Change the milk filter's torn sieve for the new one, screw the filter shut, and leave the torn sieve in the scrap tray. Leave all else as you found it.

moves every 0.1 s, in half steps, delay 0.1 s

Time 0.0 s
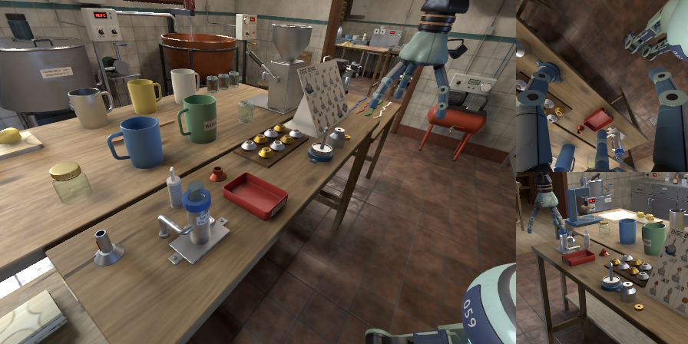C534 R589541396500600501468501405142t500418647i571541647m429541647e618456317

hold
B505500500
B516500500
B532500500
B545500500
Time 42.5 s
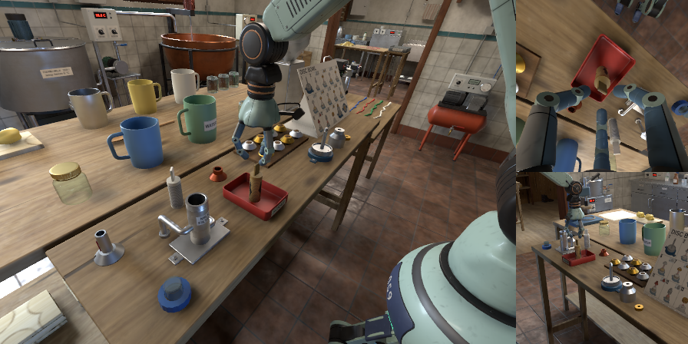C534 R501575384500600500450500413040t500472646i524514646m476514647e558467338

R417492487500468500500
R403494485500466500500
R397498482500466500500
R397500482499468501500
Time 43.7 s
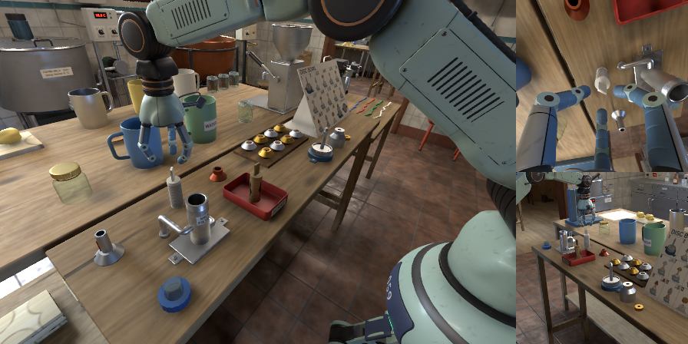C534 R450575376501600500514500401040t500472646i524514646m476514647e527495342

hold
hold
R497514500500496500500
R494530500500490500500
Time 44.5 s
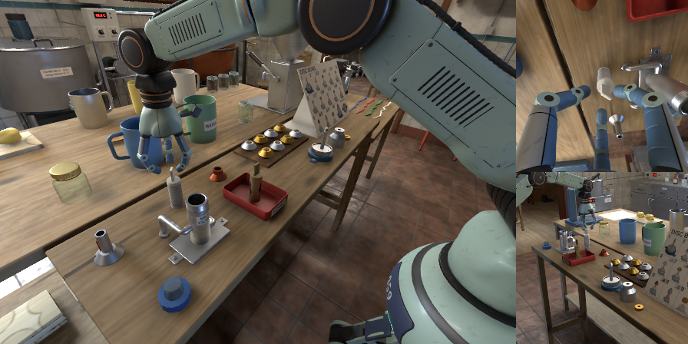C534 R448582376500600500524500403040t500472646i524514646m476514647e525499343

R500510500
hold
hold
Ri496498501m504498501
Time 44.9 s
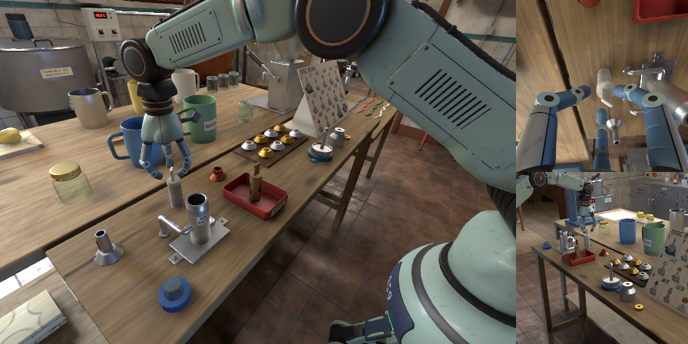C534 R448585376500600500530500404040t500472646i524514646m476514647e524500343

Ri495498501m506497500
Ri495497500m506497499
Ri494496499m507496498
Ri493496498m507496498
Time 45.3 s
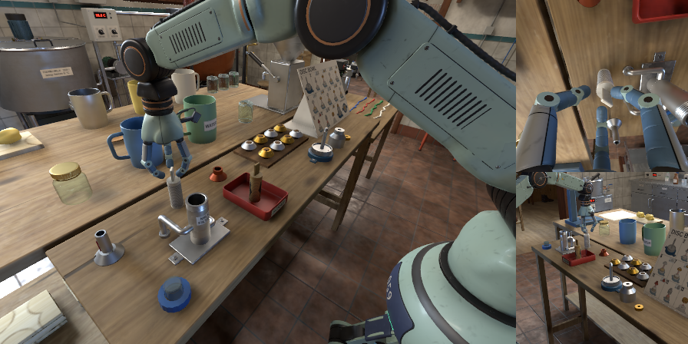C534 R448585376500600500529500404032t500472646i520511647m481511647e524500343

Ri493496498m506496498
Ri493496498m506497498
Ri494496498m506497498
Ri494497498m506497498
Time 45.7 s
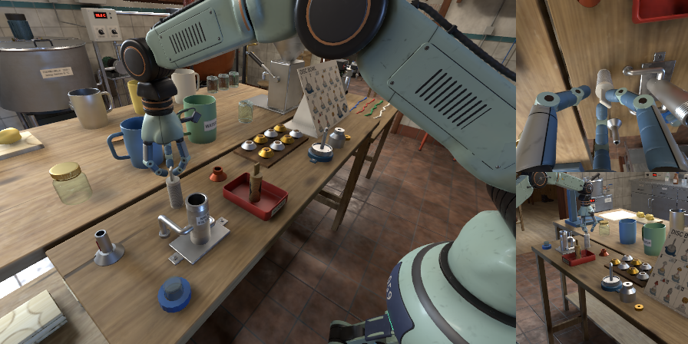C534 R448585376500600500529500404021t500472646i512507645m488507644e524500343

Ri494497498m506497498
Ri493497498m505497499
Ri493498498m506497499
R500498500i492499497m507498498
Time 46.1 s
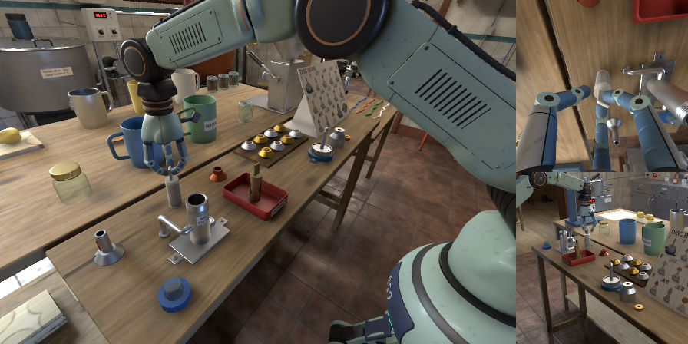C534 R448585376500600500529500404016t500472646i509504644m491504644e524500343

R500482500
R500460500
R503434497
R507418490
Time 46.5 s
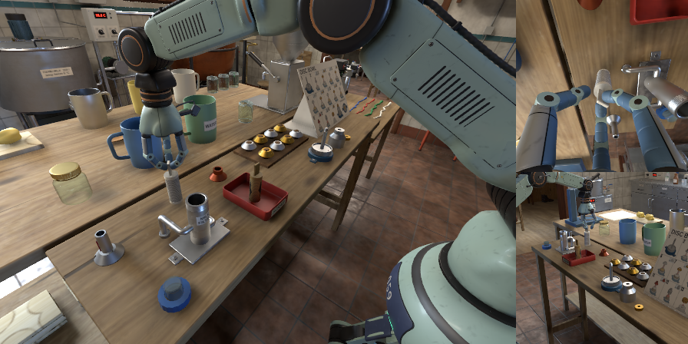C534 R448579376500600500529500404015t500472646i509504645m491504645e525498342

R517412478
R527414465
R537420450
R547434440
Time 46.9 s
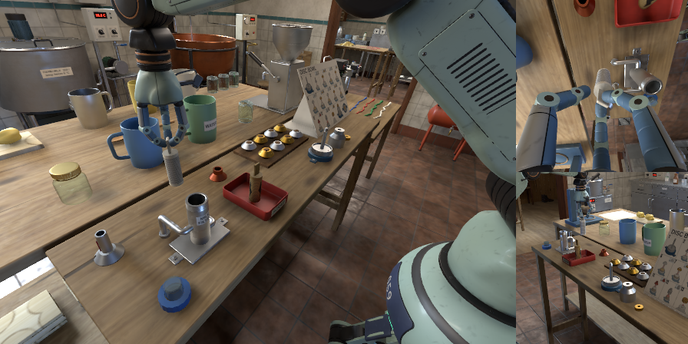C534 R453560370500600500529500404015t500472646i509504645m491504645e531488339

R552448434
R555460431
R551472435
R544484443
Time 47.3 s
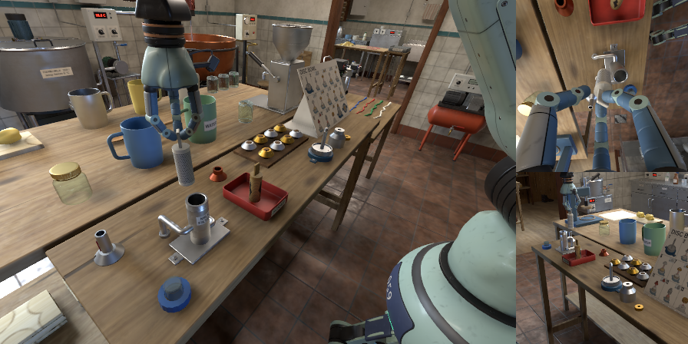C534 R464550356500600500529500404015t500472646i509504645m491504645e544473330

R533498457
R520506475
R509506490
R503502497
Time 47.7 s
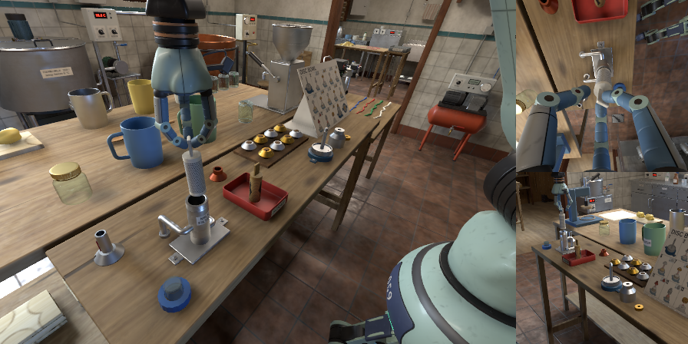C534 R471549348500600500529500404015t500472646i509504645m491504645e551467325

hold
hold
R496506499
R491512498
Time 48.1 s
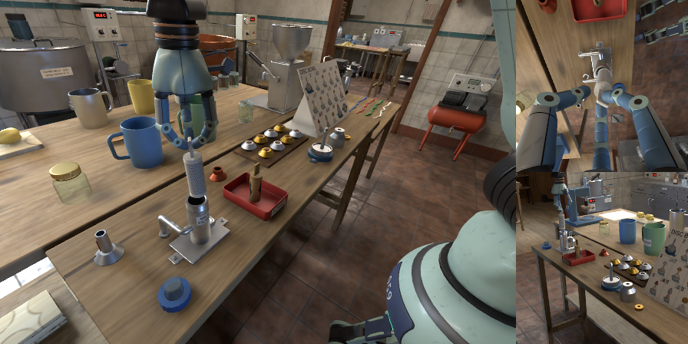C534 R471550348500600500529500404015t500472646i509504645m491504645e551467325

R493518499
R497518500
R500520500
R500522500
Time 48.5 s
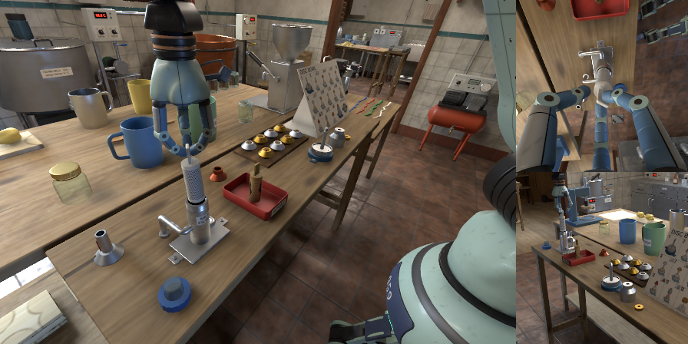C534 R469553347500600500529500404015t500472646i509504645m491504645e550468325

R503534500
R506548500
R507558498
R507562498
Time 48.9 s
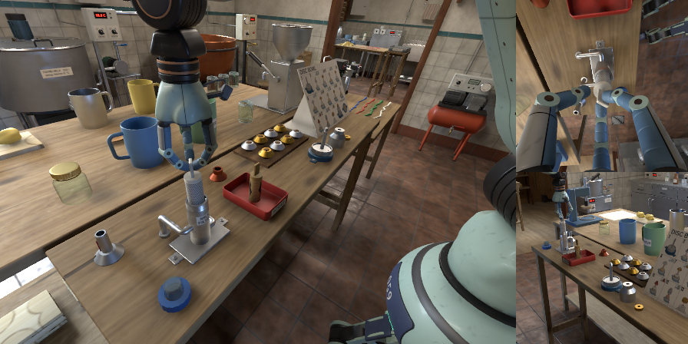C534 R470562347500600500529499404015t500472646i509504645m491504645e548469326

R504562498
R503556500
R500542500501500501500
R500528500
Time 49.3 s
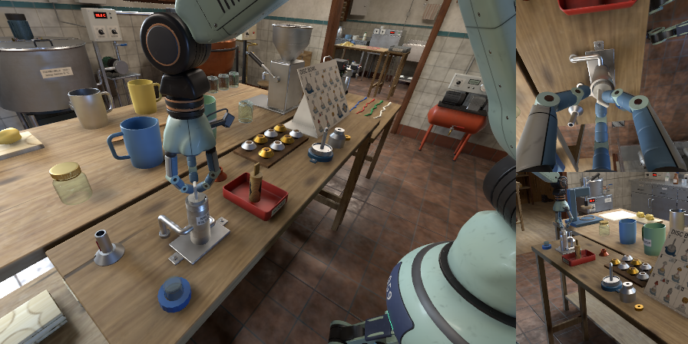C534 R471575347500600500530499404015t500472646i509504645m491504645e545472327

R501512499
hold
R500502500
hold
Ri494500498m505499498
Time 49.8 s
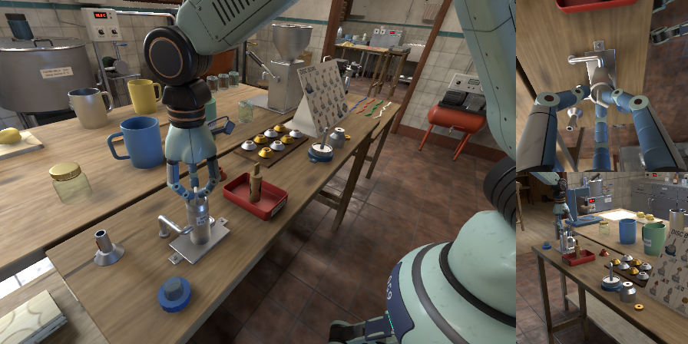C534 R471578347500600500530500404015t500472646i509503645m491503645e543473327

R500500500i498500499m502500499
Rt500499500i501501500m499501500
R500500500t500496500i503502500m497502500
Rt500494500i504503500m496503500
Rt500484500i522514501m477514501
R500494500i523514501m477514501
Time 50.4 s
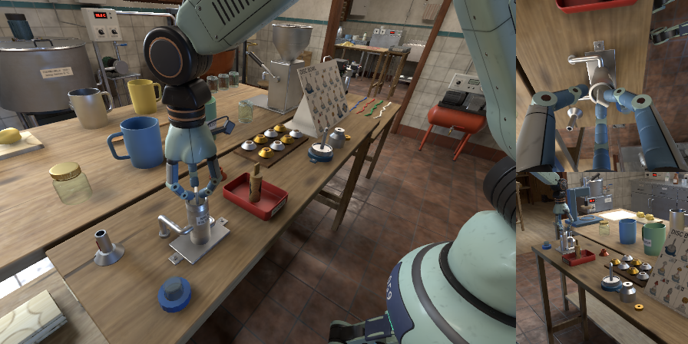C534 R471577347500600500530500404025t500467646i513506645m487506645e543473327

R500474500500498500500t500494500i518512501m482512501
R499454499t500502500
R498456493500494500500
R496468483500490500500
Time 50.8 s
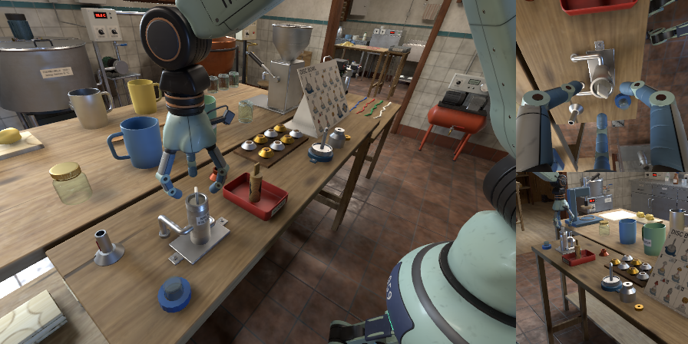C534 R471571347500600500531500405063t500459647i534519646m467519646e545471326

R492484455500488500500
R488498427500488500500
R484516407499488499500
R484534402499490499500
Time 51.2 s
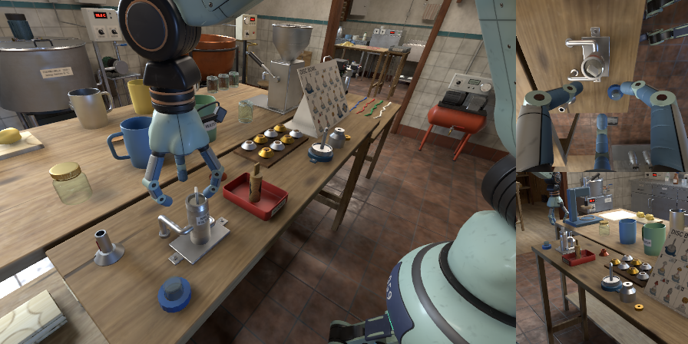C534 R469568335500600500539500408063t500460647i534520646m466520646e547470323

R486554409500490500500
R489568420500488500500
R490580440500488500500
R494580462499490501500
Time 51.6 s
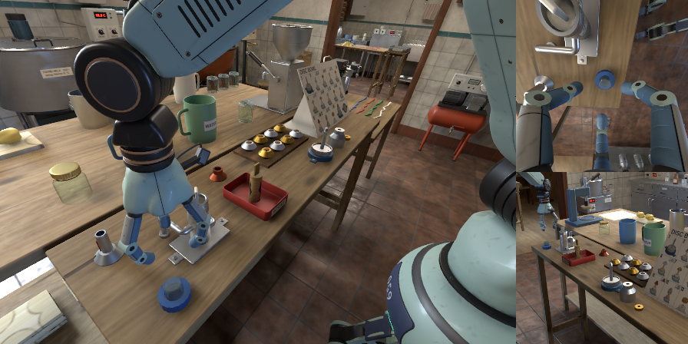C534 R466581316500600501547500412063t500460647i534520646m466520646e541473316

R498564482499492501500
R501544493499494501500
R501520499
R500506500
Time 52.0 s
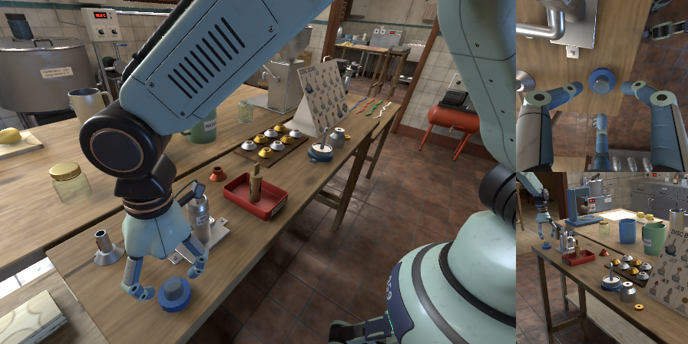C534 R465594312500600500552500414063t500460647i534520646m466520646e534479314

hold
hold
R501516501t500505500i496498500m504498500
R503532500
R503540500t500505500i496498500m504498500
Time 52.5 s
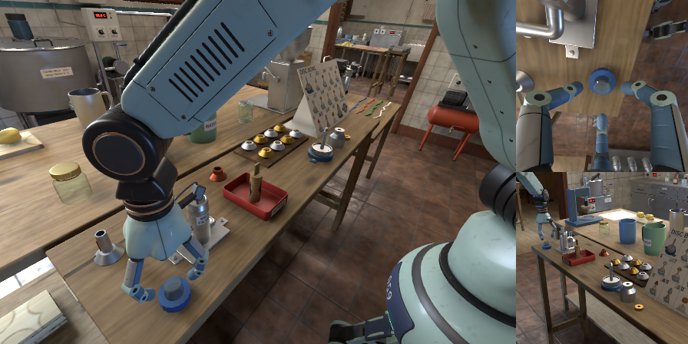C534 R465595312500600500552500414062t500461647i534519646m467519646e533479314

R500536500t500505500i496498500m504497500
R500530500t500505500i496498500m504497500
R500522500t500505500i496498500m504498500
R500512500t500505500i497498500m504498500
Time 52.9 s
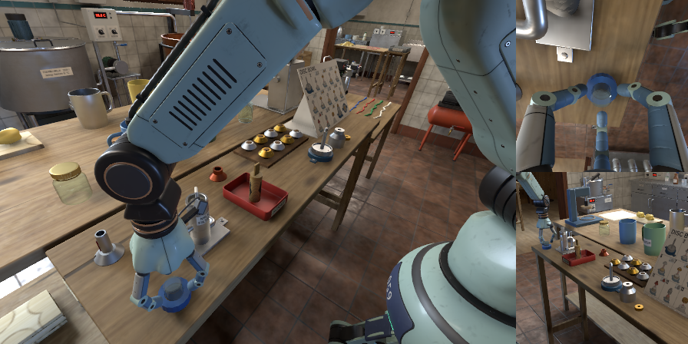C534 R465603312500600500552500414049t500468647i528517646m472516646e530483314

Rt500505500i497498500m504498500
Rt500505500i497498500m504498500
Rt500505500i497498500m504498500
Rt500505500i497498500m504498500
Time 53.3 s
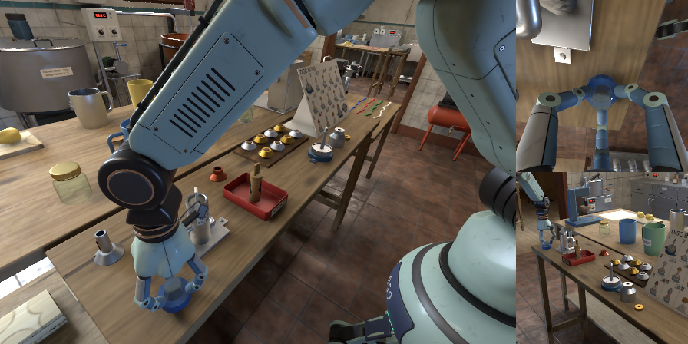C534 R465604312500600500552500414039t500474647i525514646m476514646e529484314

Rt500505500i497498500m504498500
Rt500505500i497498500m504497500
Rt500501500i500499500m501499500
Rt500506497i493496497m508495496
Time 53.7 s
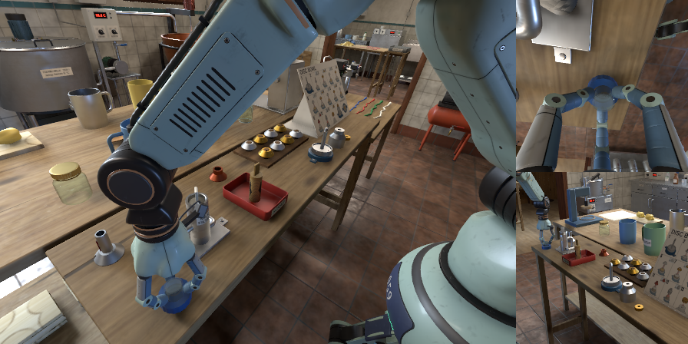C534 R465604312500600500552500414031t500479647i522513647m480512647e529484314

Rt500512494i485491493m515491492
Rt500515492i481489490m519489489
R500498500m518489491
R500478500500498500500t500514494
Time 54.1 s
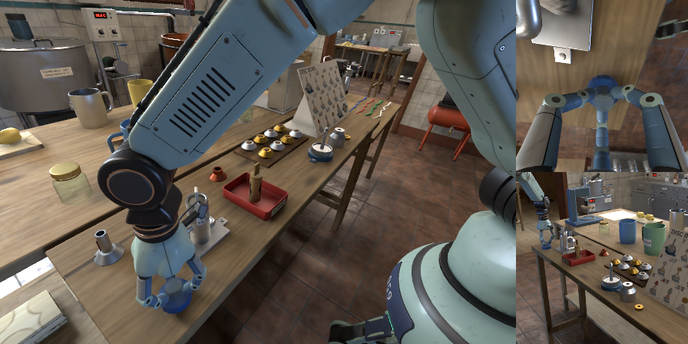C534 R465604312500600500552500414028t500481646i521512646m481511646e529484314

R500454503500494500500i482490491
R500430508500486500500t500509496i488493494m512493494
R502412518500478500500i488493495
R503404532500474500500t500511495i486492494m514492493
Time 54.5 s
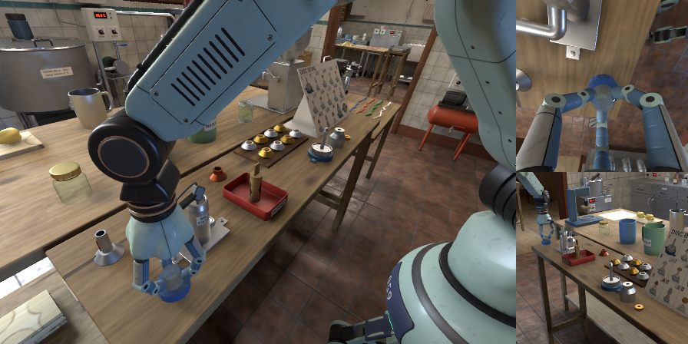C534 R465593314500600500558500418028t500480646i521512646m481511646e534479314

R505404545500474500500t500512494i484491492m516491491
R507410558499474499500t500514493i482490491m518490490
R509418565500476497500t500514494
R509426573501476499500m518490491
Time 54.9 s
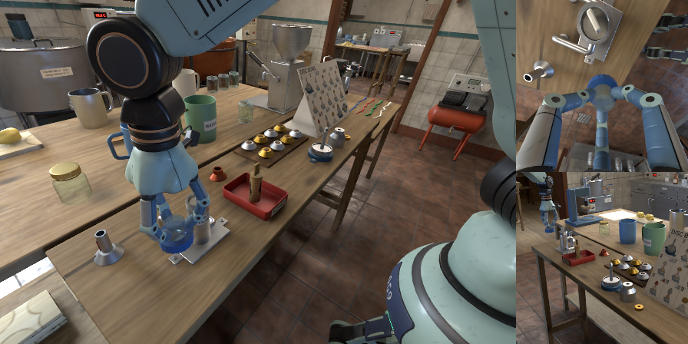C534 R467573324500600499573500431028t500481646i521512646m481511646e543471318

R510432582500476500500
R511454580500476500500
R509474573500476500500
R505498551500480500500
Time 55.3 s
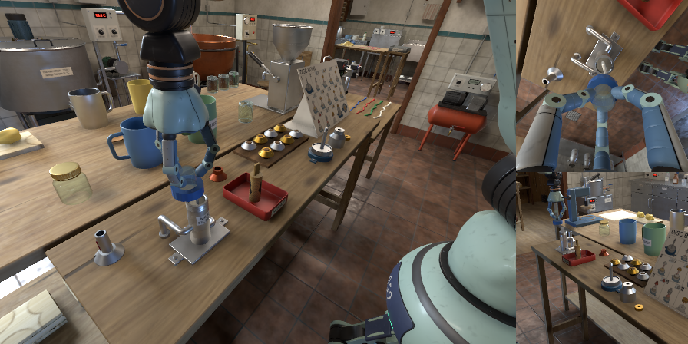C534 R470560341500600500584500446028t500481646i521512646m481511646e549468323

R503516527501488499500
R502516510501494499500
hold
R500500500501500501500
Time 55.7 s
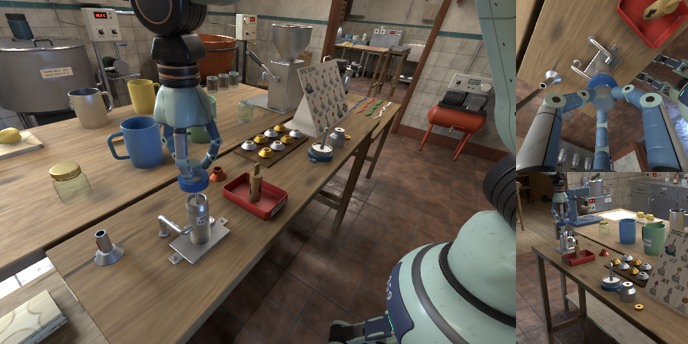C534 R470562347500600500588499453028t500481646i521512646m481511646e548469326

hold
hold
R501516499
R503534500
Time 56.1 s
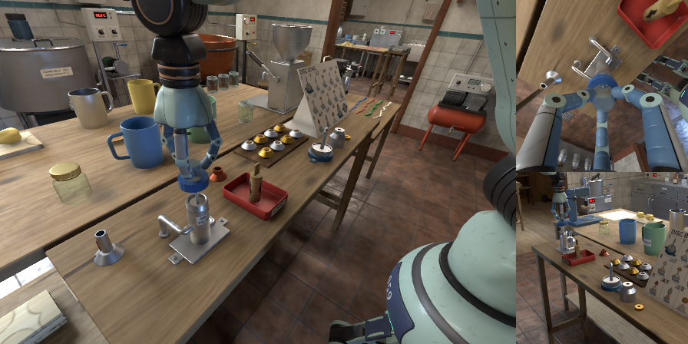C534 R470562347500600500588500453028t500481646i521512646m481511646e548469325

R503542500
R501540501
R500530500
R500522500
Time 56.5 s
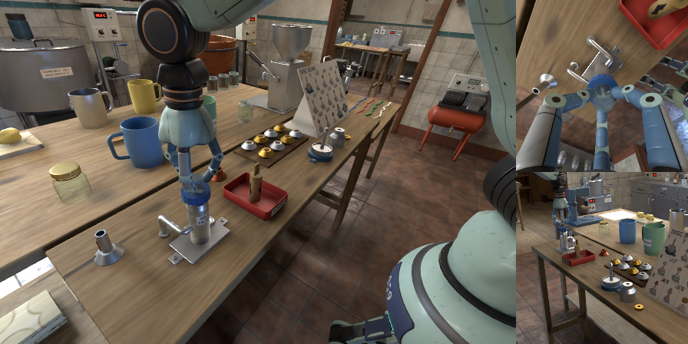C534 R471571347500600500588500453028t500481646i521512646m481511646e546471326

R500518500
R500518500
hold
Rm518491491
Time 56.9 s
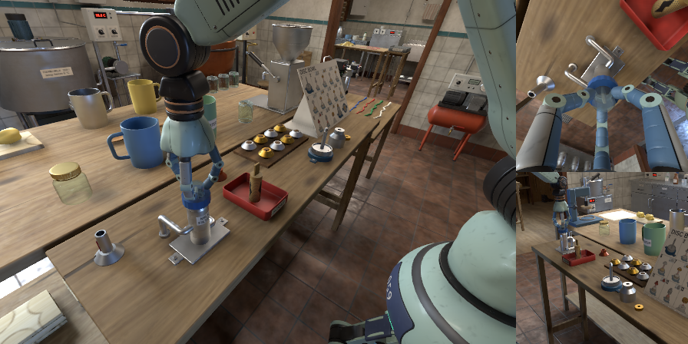C534 R470575347500600500588500453028t500481646i521512646m481511646e544472327

R501500499
hold
Rt500508496i488493495m512495495
Rt500503499i496498499m504498499
Rt500499500i501501500m499500500
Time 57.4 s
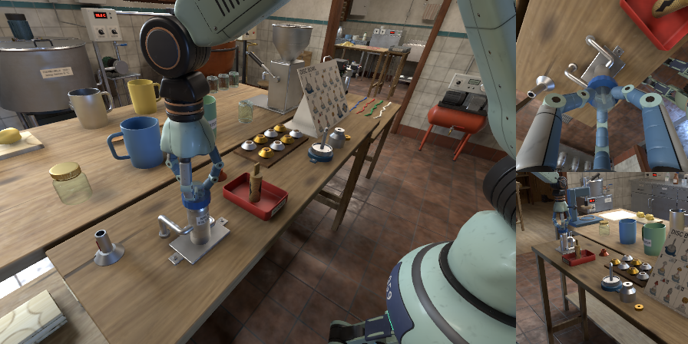C534 R470575347500600500588500453028t500480646i521512646m481511646e544472326

Rt500497500i503502500m497502500
R500502500t500496500i504503500m496503500
Rt500481500i515509500m485509500
Rt500481500i513507500
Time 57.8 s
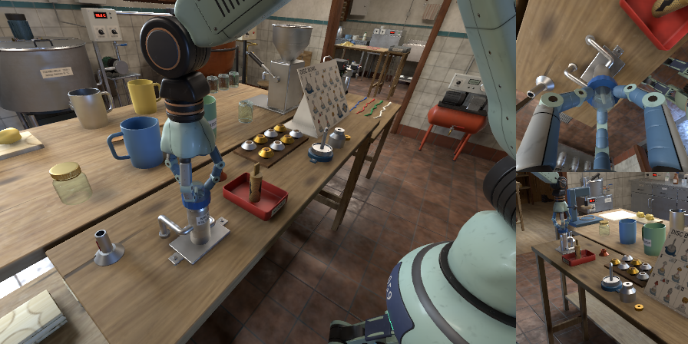C534 R471575347500600500588500453037t500475646i525515646m477514646e544472326

Ri509505500
Rt500496500
hold
hold
R500508500
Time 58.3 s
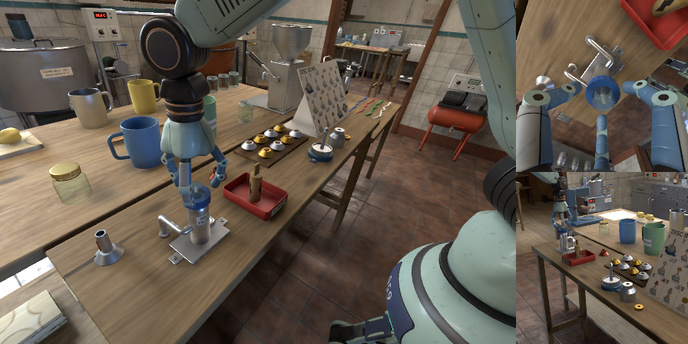C534 R470575347500600500588500453067t500459647i536521646m465521646e544472326

R501518501
R503522500
R501520499
R501512499
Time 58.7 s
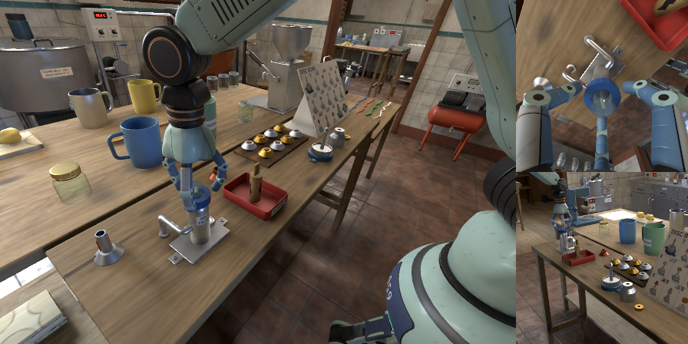C534 R471578347500600500588500453067t500459647i536521646m464521646e543473327

hold
hold
hold
R499500501500504500500t500505500i496498500m504497500
R499500501500508500500
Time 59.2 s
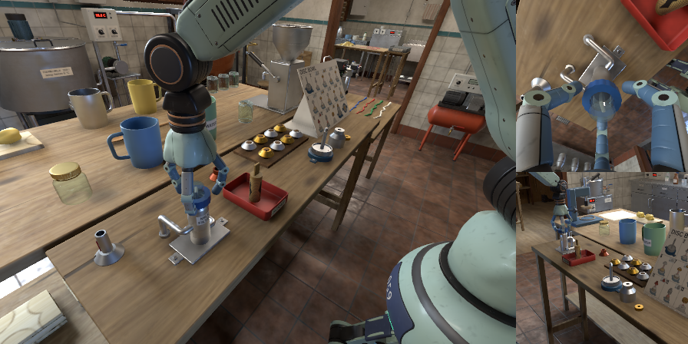C534 R471579347500600500588500453067t500459647i536521646m464521646e543473327

R500502500500516500500t500505500i496498500
R501502499500528500500t500505500i496498500m504498500
R500500500500562500500t500505500i496498500m504498500
R500500500500596500500t500500499i496498500m504498500
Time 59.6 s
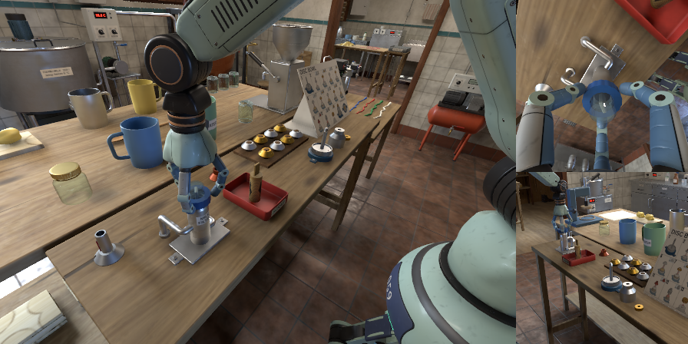C534 R471580347500600500581500442057t500464647i532519646m468518646e543473327

R500500500500612500500t500504499i495497499m504497499
R500500500501618499500t500514496i484491495m515491495
R500500500501616499500t500523492i474486489m525485489
R500500500500618500500t500525490i471484486m528483486
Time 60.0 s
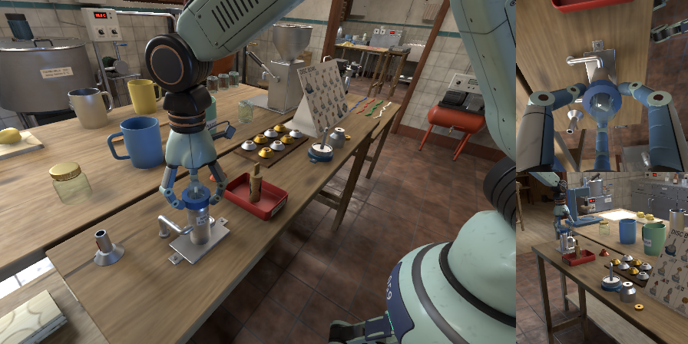C534 R471580347500600500516500401053t500466647i531517646m470517646e543473327

R501500499500616500500
R501500499501620499500t500523491
R499500499501618499500i472485487
R499498499500616500500
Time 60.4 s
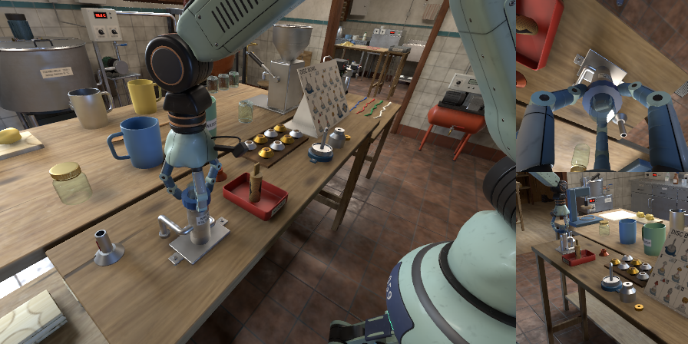C534 R471580347500600500433500426051t500467646i530517646m471517646e543473327

R500498500500618500500
R499500499500620500500
R499500499501618499500
R499498499501616499500
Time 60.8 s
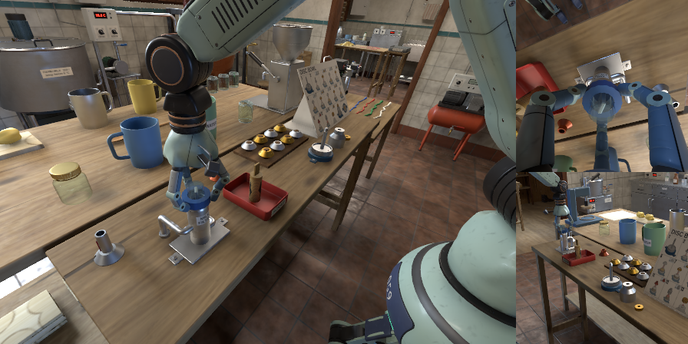C534 R471580347500600500400500504051t500467646i530517646m471517646e543473327

R499498499500616500500
R500500500500616500500
R500500500501618499500
R499498499501618499500
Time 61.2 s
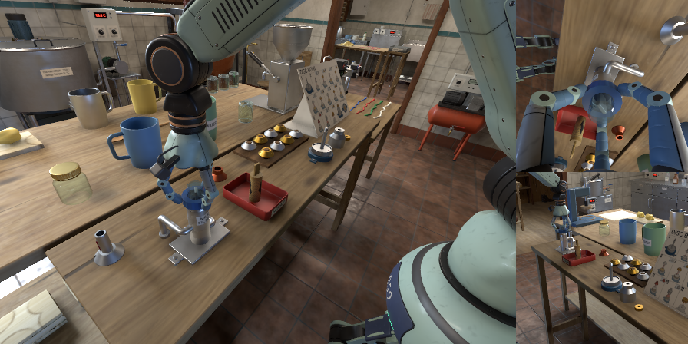C534 R471580347500600500439500580051t500467646i530517646m471517646e543473327

R500498500500618500500
R500498500500616500500
R500498500501616499500
R500500500501616499500
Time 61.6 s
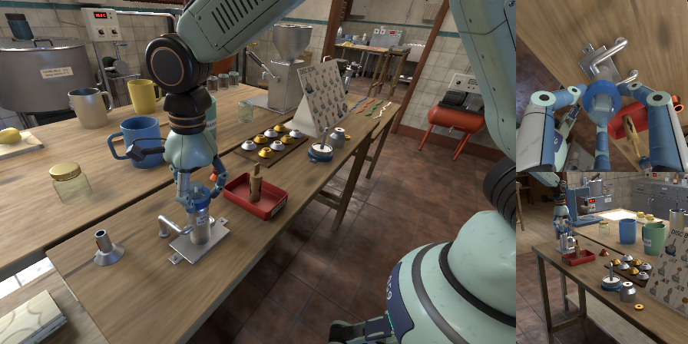C534 R471580347500600500523500597051t500467646i530517646m471517646e543473327

R500500500500618500500
R500498500500618500500
R500498500501618499500
R500500500501610499500
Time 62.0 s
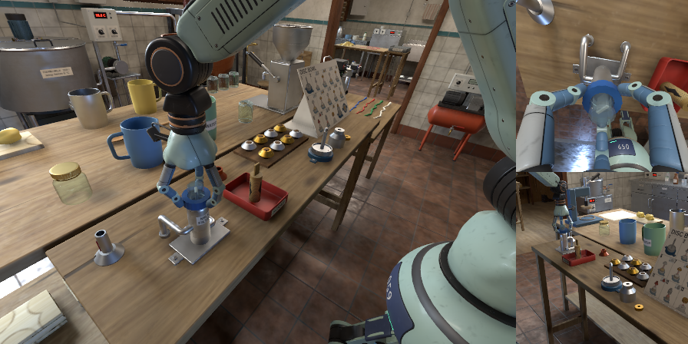C534 R471580347500600500590500544051t500467646i530517646m471517646e542473327

R500498500500568500500
R500498500500526500500
hold
hold
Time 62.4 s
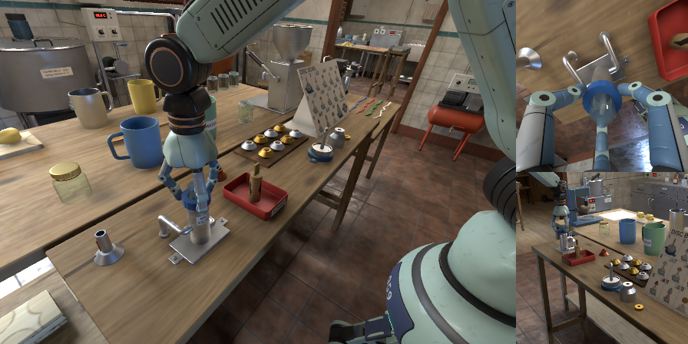C534 R471580347500600500600500493051t500467646i530517646m471517646e542474327

hold
hold
R501498499
R501496499
Ri471486486m528484486
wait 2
R501496499500502500500t500512497i485492495m515492495
Rt500499500i500499500m501500500
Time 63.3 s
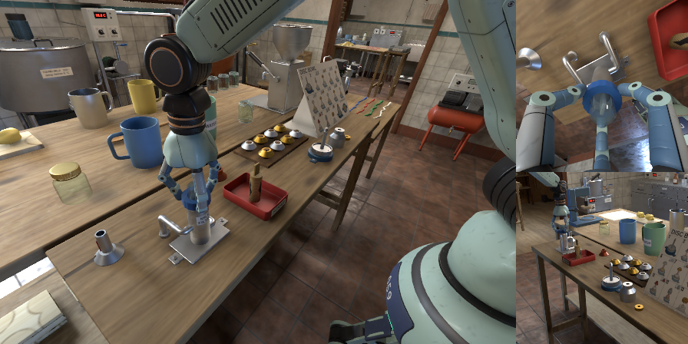C534 R471580347500600500600500493051t500467646i530517646m471517646e542473327

R501498499500492500500t500498500i502501500m498501500
R500498500500474500500t500496500i503502500m496502500
R500498500500436500500t500495500i504503500m495503500
R500500500497400500500
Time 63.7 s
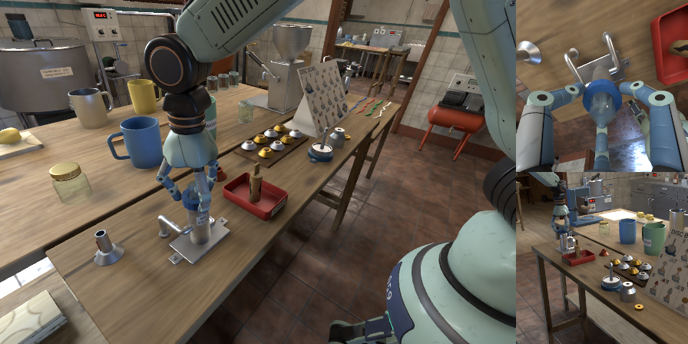C534 R471580347500600501600500507059t500463647i533519646m468518647e543473327

R500500500497384500500i501501500
R501500501499380501500
R500500500500380500500
R500500500500380500500
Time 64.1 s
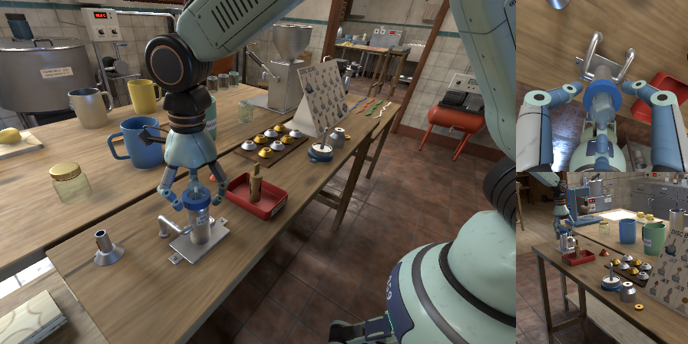C534 R471580347500600500560500580065t500460647i535520646m465520647e543473327

R500502500499380501500
R500500500499382501500
R500500500500380500500
R500500500500380500500
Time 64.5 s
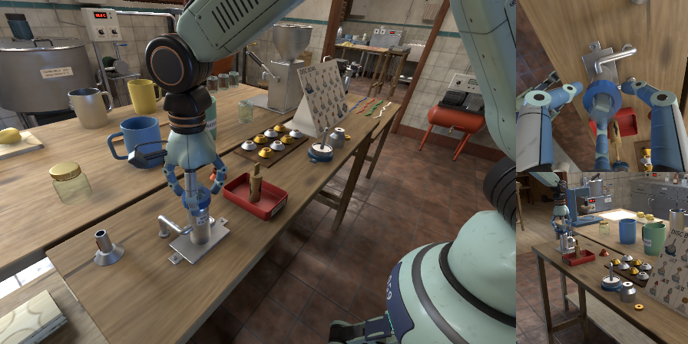C534 R471580347500600500474500597065t500460647i535520646m465520647e543473327

R500500500497382500500
R500500500497382500500
R500500500500380500500
R500500500500382500500
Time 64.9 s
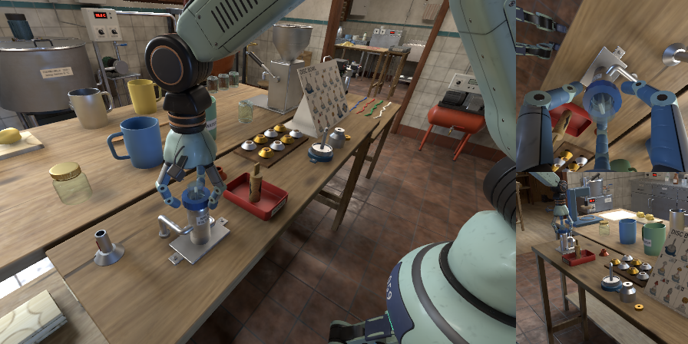C534 R471580347500600500408500540065t500460647i535520646m465520647e543473327

R500500500499384501500
R500500500499382501500
R500500500500380500500
R500500500500380500500
